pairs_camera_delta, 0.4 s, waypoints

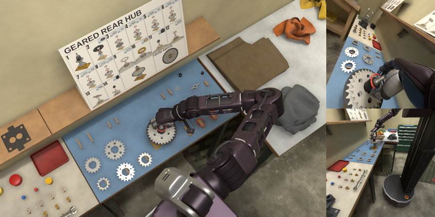R -6 71 1401, -13 40 91, -99 -5 -12, 37, tips 13 14 104, 20 64 106, 5 64 105, -8 35 51, -18 34 46. Base. Camera 2256, -1 -40 -92

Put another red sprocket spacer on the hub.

position x=+1 y=+5 z=+12 rotation rx=-0.7 ry=+0.1 rz=+0.1 grip=-15 thumb thumb_x=+0 thumb_y=+5 thumb_z=+0 index index_x=+0 index_y=-2 index_z=+0 middle middle_x=+0 middle_y=-2 middle_z=-1 ring ring_x=+0 ring_y=+0 ring_z=+0 little little_x=+0 little_y=+0 little_z=+0 | base forward=+0 left=+0 turn_left=+0.0
